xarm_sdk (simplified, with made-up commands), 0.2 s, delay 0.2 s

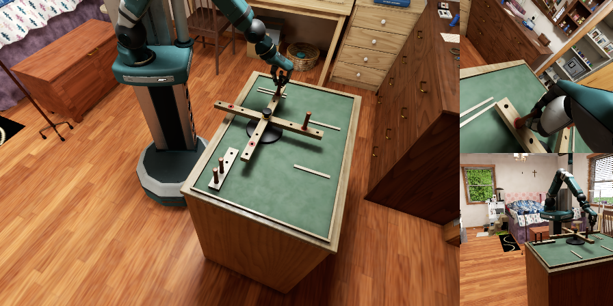R 168 585 142, 2 2 -100, 18 98 2, 3, tips 16 33 124, 16 58 126, 7 45 63. Base. Camera 1004 405 767, -61 -2 -79, -2 100 -1
arm.set_servo_cartesian([167.6, 585.5, 141.6, 178.9, 0.9, 169.4])
arm.set_gripper_position(29)
arm.move_thumb(15.5, 33.2, 123.8)
arm.move_index(15.7, 58.1, 125.6)
arm.move_middle(6.6, 44.8, 63.1)
base.move(0.0, 0.0, 0.0)

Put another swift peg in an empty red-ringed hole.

arm.set_servo_cartesian([166.0, 582.1, 143.2, 179.2, 0.9, 169.5])
arm.set_gripper_position(0)
arm.move_thumb(15.5, 39.2, 121.8)
arm.move_index(16.7, 51.2, 123.6)
arm.move_middle(6.5, 45.0, 63.2)
base.move(-0.1, 0.0, 0.0)
